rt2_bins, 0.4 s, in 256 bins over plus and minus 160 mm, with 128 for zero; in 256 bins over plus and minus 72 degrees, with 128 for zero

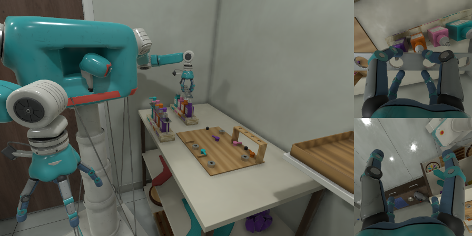R 485 -202 214, 0 0 -100, 0 100 0, 126, tips 0 -73 123, 72 0 123, 0 72 123, -72 0 123. L -25 650 213, 1 1 -100, -99 -14 -1, 51, tips 0 31 123, 34 0 123, 0 -34 123, -34 0 123. Base. Camera 867 -232 542, -68 62 -40, 66 75 4

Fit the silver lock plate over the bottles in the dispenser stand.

0 128 128 128 128 128 128 0 128 128 128 128 128 128 128 128 128 128 128 128 95 143 114 128 129 155 181 128 128 128 128 128 128 128 128 128 128 128 128 128 128 128
